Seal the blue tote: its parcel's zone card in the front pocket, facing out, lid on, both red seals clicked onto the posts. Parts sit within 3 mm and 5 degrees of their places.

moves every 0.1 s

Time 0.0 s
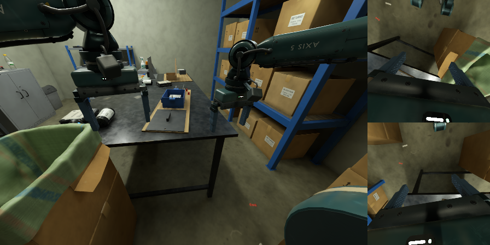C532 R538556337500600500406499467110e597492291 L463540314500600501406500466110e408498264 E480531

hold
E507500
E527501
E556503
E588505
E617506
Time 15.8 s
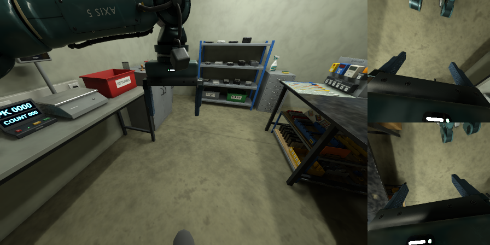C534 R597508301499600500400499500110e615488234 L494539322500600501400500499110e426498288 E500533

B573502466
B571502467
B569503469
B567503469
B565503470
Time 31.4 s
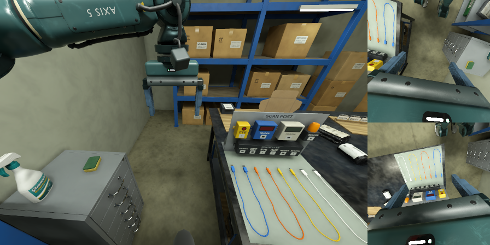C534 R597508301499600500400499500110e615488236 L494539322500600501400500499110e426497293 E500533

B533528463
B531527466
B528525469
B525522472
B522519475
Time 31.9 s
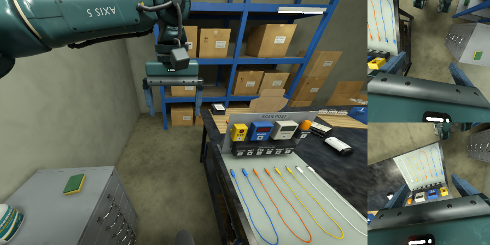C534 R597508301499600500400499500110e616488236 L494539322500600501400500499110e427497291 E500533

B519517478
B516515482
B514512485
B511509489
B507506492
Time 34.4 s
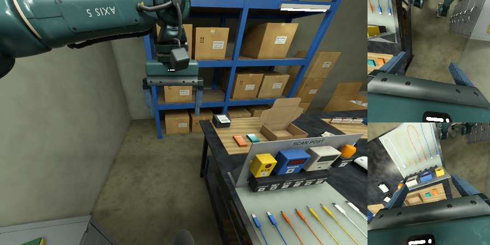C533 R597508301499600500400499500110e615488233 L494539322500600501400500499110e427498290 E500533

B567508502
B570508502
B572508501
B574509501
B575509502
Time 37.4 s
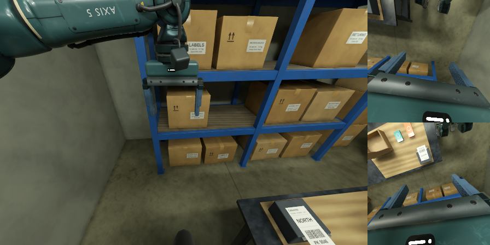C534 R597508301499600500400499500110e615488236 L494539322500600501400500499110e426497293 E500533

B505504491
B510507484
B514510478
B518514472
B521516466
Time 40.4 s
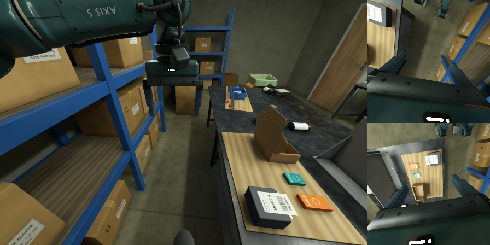C534 R597508301499600500400499500110e616488237 L494539322500600501400500499110e426497289 E500533

B538527440
B535525444
B532523449
B529521455
B525518461
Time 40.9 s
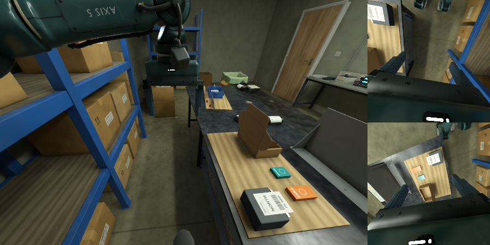C534 R597508301499600500400499500110e616488236 L494539322500600501400500499110e426497290 E500533

B521515466
B517513472
B513510478
B510508484
B506505491
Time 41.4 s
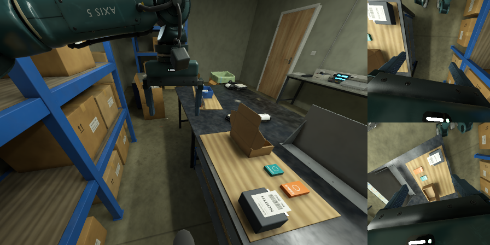C534 R597508301499600500400499500110e615488236 L494539322500600501400500499110e426497292 E500533

hold
hold
hold
hold
hold
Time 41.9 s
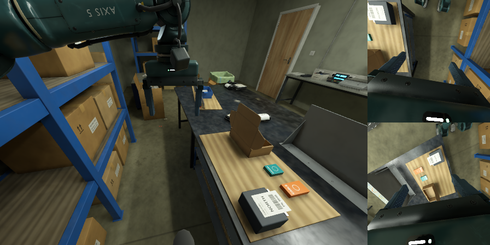C534 R597508301499600500400499500110e615488236 L494539322500600501400500499110e426497293 E500533

hold
B503501500
B506502499
B511504499
B515506499
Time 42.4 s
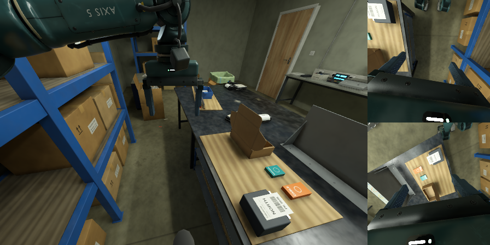C533 R597508301499600500400499500110e615488236 L494539322500600501400500499110e426498292 E500533

B519507498
B523508497
B527510497
B531512497
B535513497
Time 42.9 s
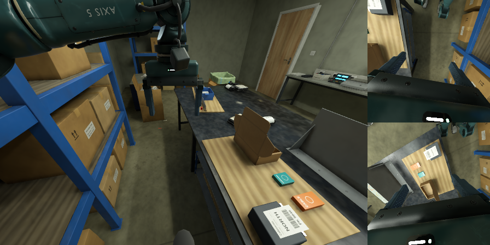C533 R597508301499600500400499500110e616488235 L494539322500600501400500499110e427497291 E500533

B539514497
B542515496
B545516495
B549517495
B552519495
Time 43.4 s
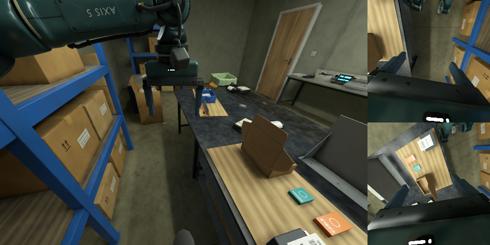C533 R597508301499600500400499500110e616488234 L494539322500600501400500499110e427498290 E500533

B555520495
B557521495
B560521494
B562522494
B564523494
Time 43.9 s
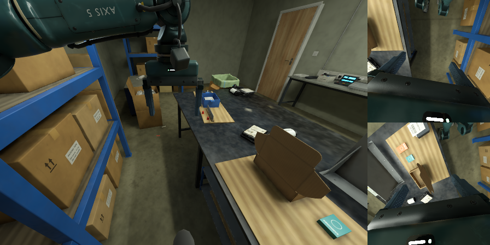C534 R597508301499600500400499500110e616488233 L494539322500600501400500499110e427497289 E500533

B566524494
B568525493
B570525493
B571526493
B573526493
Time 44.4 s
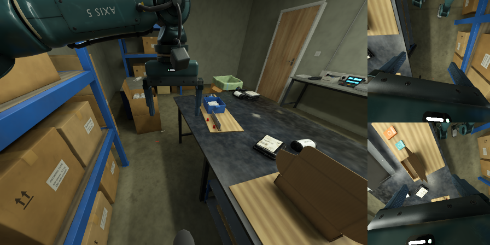C534 R597508301499600500400499500110e615488236 L494539322500600501400500499110e426498293 E500533

B573526493
B574526493
B574527493
B574527492
B574527492
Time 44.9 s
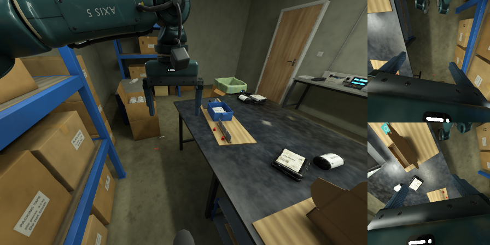C534 R597508301499600500400499500110e616488233 L494539322500600501400500499110e428497289 E500533

B573526493
B573526493
B572526493
B571526493
B570525494
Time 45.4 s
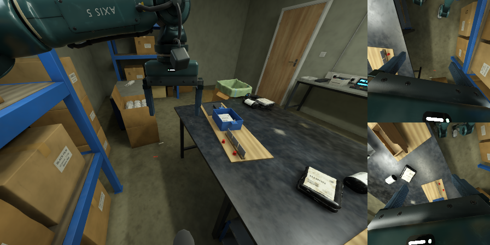C534 R597508301499600500400499500110e616488233 L494539322500600501400500499110e428497289 E500533

B568524494
B566524493
B564523493
B562522494
B560522495
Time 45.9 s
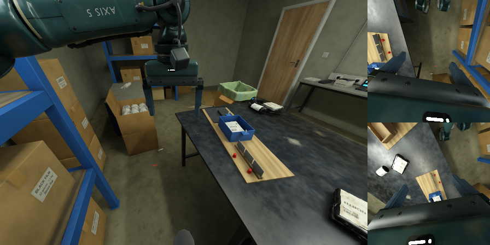C534 R597508301499600500400499500110e615488236 L494539322500600501400500499110e426498293 E500533

B558521494
B555520494
B552518495
B548517496
B545516496
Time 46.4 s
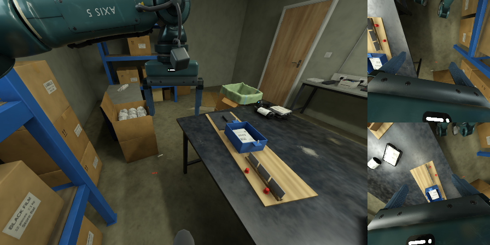C534 R597508301499600500400499500110e615488236 L494539322500600501400500499110e426497293 E500533

B542516496
B538514496
B534513496
B531511497
B527510498
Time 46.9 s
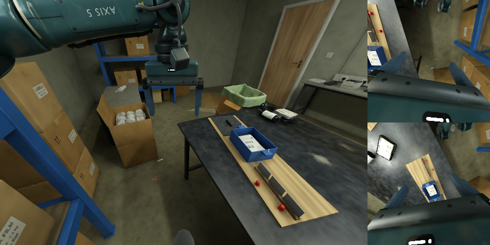C534 R597508301499600500400499500110e615488235 L494539322500600501400500499110e427497291 E500533

B523508498
B519507498
B515505498
B511504499
B506503499
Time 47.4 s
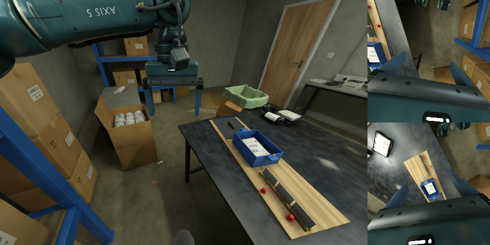C534 R597508301499600500400499500110e615488236 L494539322500600501400500499110e426497292 E500533

hold
hold
hold
hold
hold
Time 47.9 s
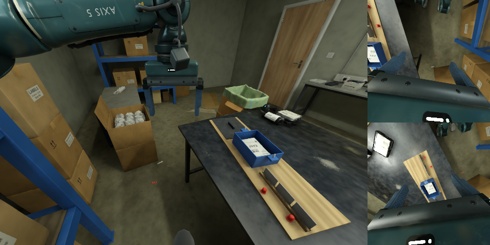C534 R597508301499600500400499500110e615488236 L494539322500600501400500499110e426498293 E500533

hold
hold
hold
R500502500 L500502500
R500508500e500508500 L500508500e500508500
R500516500e500517500 L500517500e500517500
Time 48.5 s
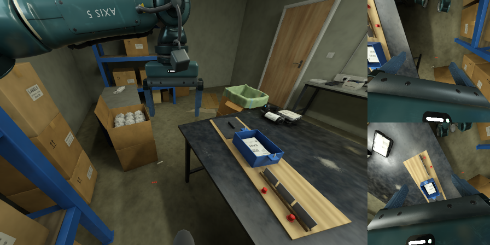C534 R597508301499600500400499500110e615488236 L494540322500600501400500499110e426498293 E500533

R500524500e500523500 L500524500e500523500
R500528500e502525499 L500528500e499525501
R500527500e502524499 L500526500e499524501
R500522500e501522500 L500522500e500522501
R500519500e499520501 L500519500e500520500
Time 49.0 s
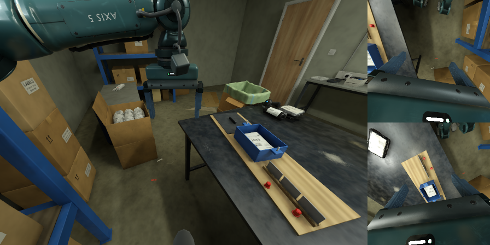C534 R597510301499600500400499500110e616488236 L494541322500600501400500499110e426497293 E500533

R500520500e500521500 L500521500e500521500
R500521500e500521500 L500521500e500521500
R500520500e499520500 L500520500e500520500
R500515500e497518501 L500515500e501518499
R500508500e497512501 L500508500e502512498
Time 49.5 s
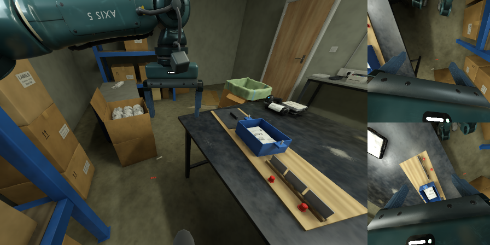C534 R597508301499600500400499500110e615488236 L494540322500600501400500499110e426497293 E500533

hold
hold
R500500500 L500500500
hold
hold
B501501497
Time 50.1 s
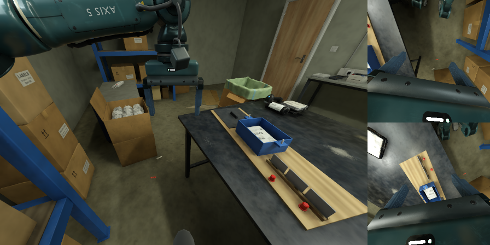C534 R597508301499600500400499500110e615488236 L494539322500600501400500499110e426497293 E500533

B503502491
B507505483
B510507474
B513509466
B516511459
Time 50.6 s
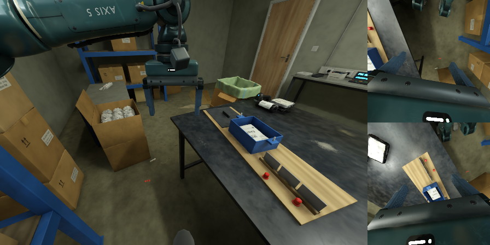C534 R597508301499600500400499500110e615488237 L494539322500600501400500499110e426497291 E500533

B519513453
B522514446
B525515440
B527516434
B529518428
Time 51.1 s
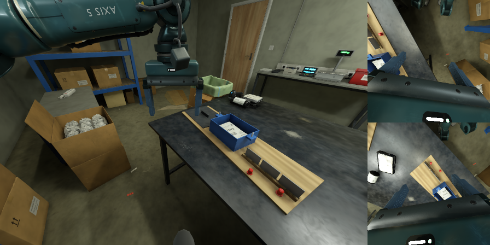C534 R597508301499600500400499500110e615488238 L494539322500600501400500499110e425497289 E500533

B530519424
B532520421
B533520418
B535521416
B535521413
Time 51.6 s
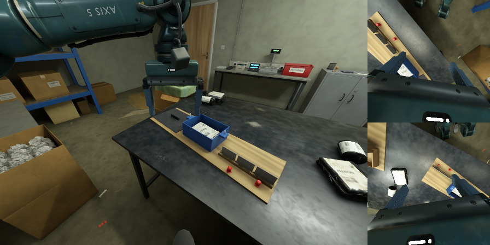C534 R597508301499600500400499500110e615488236 L494539322500600501400500499110e426497293 E500533

B535521413
B535521413
B535521415
B534521416
B534520418
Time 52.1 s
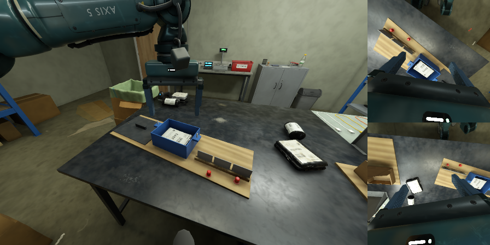C534 R597508301499600500400499500110e615488236 L494539322500600501400500499110e427497293 E500533

B532519421
B530519425
B528518429
B527517434
B524515440
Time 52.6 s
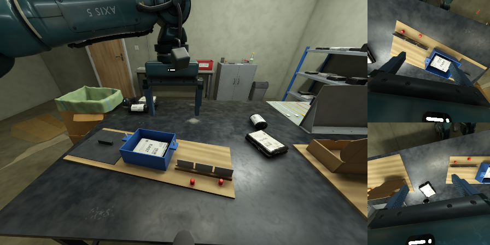C534 R597508301499600500400499500110e615488238 L494539322500600501400500499110e426497290 E500533

B521514446
B519512453
B516510460
B513508468
B509507476
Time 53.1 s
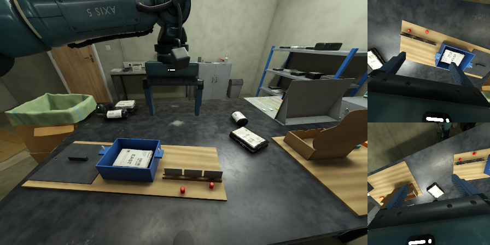C534 R597508301499600500400499500110e615488236 L494539322500600501400500499110e426497293 E500533

B506505484
B503503491
hold
hold
hold
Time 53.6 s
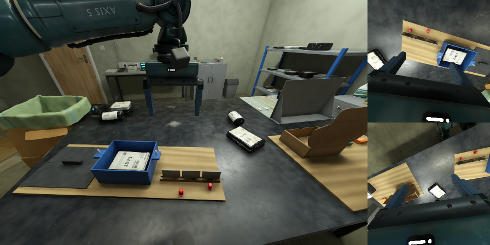C534 R597508301499600500400499500110e615488236 L494539322500600501400500499110e426497293 E500533

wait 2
E510503
E533509
E560516
E574520
E565517
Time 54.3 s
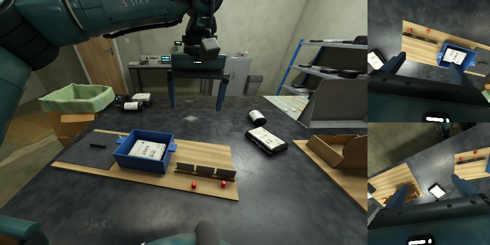C536 R609507282499600500402499519110e615487215 L512538322500600501402500518110e440496306 E511536

hold
hold
hold
hold
hold
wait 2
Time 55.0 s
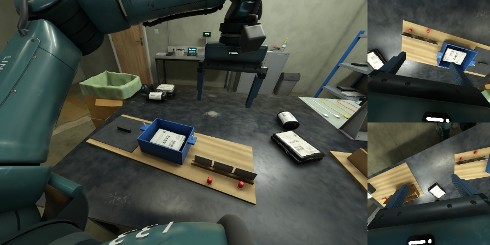C539 R616506266499600500405499532110e612486200 L526537319500600501405500532110e452495314 E519538

L503510500500492500460
L506521500500483500460
L508531500500476500460
L510535500500472500460
L510538500500470500460
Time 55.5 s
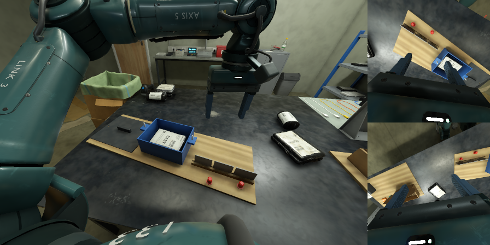C539 R616506266499600500405499532110e612486200 L530550319500600501400500496078e454498316 E519538

L510538500500469500460e510505502
L510539500500469500460e511504501
L511538500501469499460
L511538500501469499468
L511538500500469499500
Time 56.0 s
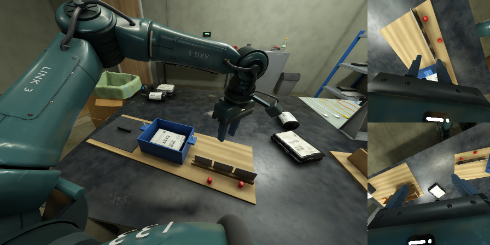C539 R616506266499600500405499532110e612486200 L535571319500600501418501443033e460501317 E519538

L510538500500469500500
L510538500500469500500
L510538500500469500500e518508499
L509538500501471499500
L507533500501479499500
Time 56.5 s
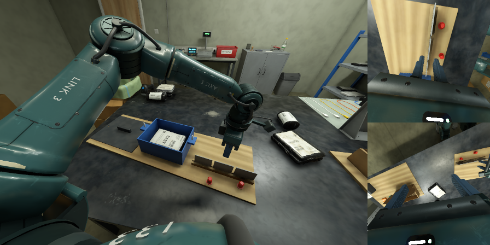C539 R616506266499600500405499532110e612486200 L540591319500600501459501409023e470506317 E519538

L505528500500488500500
L503520500
L501514500
L500507500
hold
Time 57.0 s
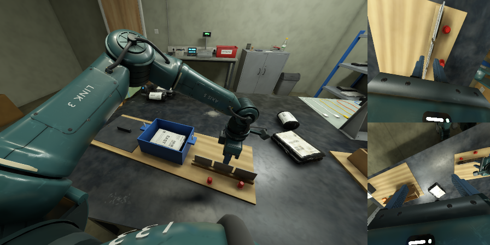C539 R616506266499600500405499532110e612486200 L541599320500600501465501406023e473511318 E519538

hold
L499507499
L498515498
L498520498
L499519499
